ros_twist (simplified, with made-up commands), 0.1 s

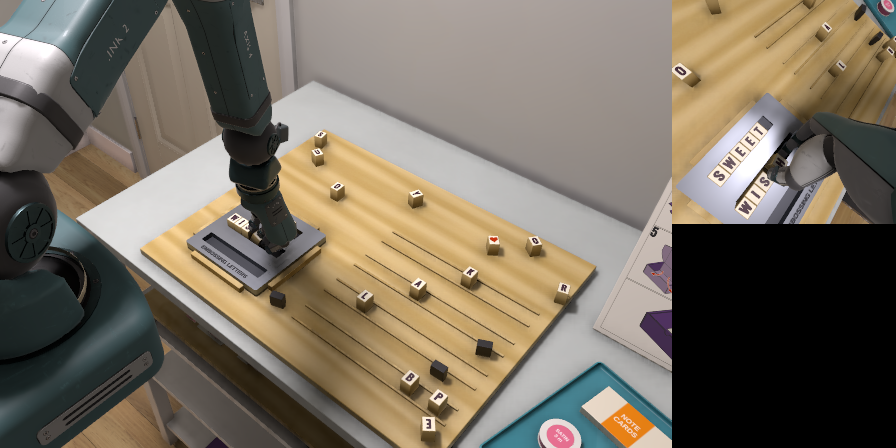R 477 170 848, 5 62 -79, 3 -79 -62, 6, tips 15 32 125, 16 62 126, 7 44 68. Base. Camera -41 -484 1627, 54 50 -68, 67 -74 -1

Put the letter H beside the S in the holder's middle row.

twist: {linear: {x: -0.001, y: -0.004, z: -0.001}, angular: {x: 0.05, y: 0.08, z: -0.01}}
gripper: {position: 0.000}
thumb: {thumb_x: 0.000, thumb_y: 0.000, thumb_z: 0.000}
index: {index_x: 0.000, index_y: 0.000, index_z: 0.000}
middle: {middle_x: 0.000, middle_y: 0.000, middle_z: 0.000}
cmd_vel: {linear: {x: 0.000, y: 0.000}, angular: {z: 0.00}}
